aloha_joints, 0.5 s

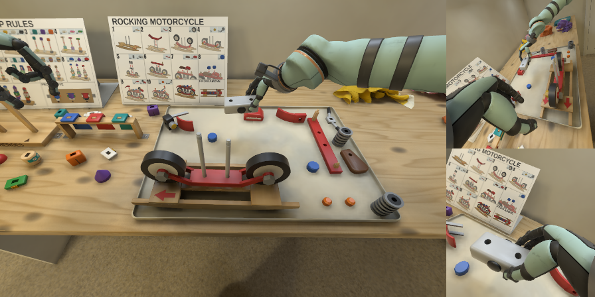R joints 121 57 -102 88 -106 41 -113, 687 -75 143, 1 44 -90, 100 -3 0, 38, tips 12 13 106, 21 64 106, 3 65 105. L joints 103 99 -62 96 164 -92 15, 500 299 285, -25 -24 -94, -71 71 0, 22, tips 13 -15 104, 12 -63 105, 6 -36 62. Torso joints 115. Base. Head 0 31. Camera 245 1 451, 66 0 -75, 0 -100 0
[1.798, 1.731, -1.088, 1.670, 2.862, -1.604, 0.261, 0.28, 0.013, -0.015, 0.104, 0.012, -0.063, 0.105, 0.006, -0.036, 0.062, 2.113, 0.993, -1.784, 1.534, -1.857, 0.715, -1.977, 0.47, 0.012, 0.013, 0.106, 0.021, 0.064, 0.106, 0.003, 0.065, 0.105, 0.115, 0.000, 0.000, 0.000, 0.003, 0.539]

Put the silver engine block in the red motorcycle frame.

[1.798, 1.731, -1.088, 1.669, 2.861, -1.603, 0.262, 0.28, 0.013, -0.015, 0.104, 0.013, -0.064, 0.105, 0.006, -0.036, 0.062, 2.314, 1.106, -1.758, 1.834, -1.917, 0.903, -1.823, 0.29, 0.014, 0.042, 0.100, 0.020, 0.050, 0.103, 0.003, 0.050, 0.101, 0.115, 0.000, 0.000, 0.000, 0.003, 0.539]
